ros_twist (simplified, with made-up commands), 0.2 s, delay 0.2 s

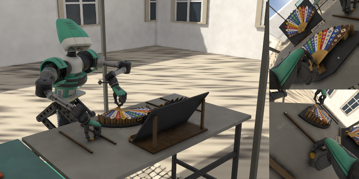R 524 -474 15, 0 0 -100, 24 97 0, 33, tips 15 23 124, 23 71 125, 6 71 125, -10 40 66, -21 39 60. L 473 -52 62, 5 -1 -100, -91 41 -5, 4, tips 18 -32 107, 18 -60 108, 7 -44 69, -10 -41 61, -21 -40 55. Base. Camera 1425 -1797 757, -41 87 -28, 90 43 -1

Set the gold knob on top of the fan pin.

right_twist: {linear: {x: 0.000, y: 0.000, z: 0.000}, angular: {x: 0.00, y: 0.00, z: 0.00}}
right_gripper: {position: 0.033}
right_thumb: {thumb_x: 0.000, thumb_y: 0.000, thumb_z: 0.000}
right_index: {index_x: 0.000, index_y: 0.000, index_z: 0.000}
right_middle: {middle_x: 0.000, middle_y: 0.000, middle_z: 0.000}
right_ring: {ring_x: 0.000, ring_y: 0.000, ring_z: 0.000}
right_little: {little_x: 0.000, little_y: 0.000, little_z: 0.000}
left_twist: {linear: {x: 0.002, y: 0.000, z: -0.014}, angular: {x: 0.00, y: 0.00, z: 0.00}}
left_gripper: {position: 0.002}
left_thumb: {thumb_x: 0.000, thumb_y: 0.000, thumb_z: 0.000}
left_index: {index_x: 0.000, index_y: 0.000, index_z: 0.000}
left_middle: {middle_x: 0.000, middle_y: 0.000, middle_z: 0.000}
left_ring: {ring_x: 0.000, ring_y: 0.000, ring_z: 0.000}
left_little: {little_x: 0.000, little_y: 0.000, little_z: 0.000}
cmd_vel: {linear: {x: 0.000, y: 0.000}, angular: {z: 0.00}}
